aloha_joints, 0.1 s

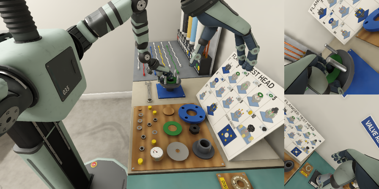R joints 153 14 52 89 59 -25 -16, 538 -95 428, 0 0 -100, 100 0 0, 81, tips 13 -10 103, 18 89 104, 3 90 105, -11 90 102. L joints 122 19 -34 117 -36 38 -21, 450 414 70, 13 2 -99, -96 -26 -13, 22, tips 13 -15 90, 14 -61 92, 6 -37 61, -8 -34 55. Torso joints 739. Base. Camera 425 -406 573, -12 80 -59, 99 11 -6
[2.121, 0.326, -0.601, 2.044, -0.629, 0.655, -0.375, 0.27, 0.013, -0.015, 0.090, 0.014, -0.061, 0.092, 0.006, -0.037, 0.061, -0.008, -0.034, 0.055, 2.663, 0.241, 0.911, 1.549, 1.033, -0.443, -0.287, 1.00, 0.013, -0.010, 0.103, 0.018, 0.089, 0.104, 0.003, 0.090, 0.105, -0.011, 0.090, 0.102, 0.739, 0.000, 0.000, 0.000]

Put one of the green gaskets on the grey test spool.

[2.131, 0.324, -0.606, 2.053, -0.632, 0.654, -0.380, 0.30, 0.014, -0.012, 0.091, 0.014, -0.061, 0.091, 0.006, -0.036, 0.062, -0.008, -0.034, 0.055, 2.663, 0.240, 0.910, 1.548, 1.033, -0.443, -0.287, 1.00, 0.013, -0.010, 0.103, 0.018, 0.089, 0.104, 0.003, 0.090, 0.105, -0.011, 0.090, 0.102, 0.738, 0.000, 0.000, 0.000]
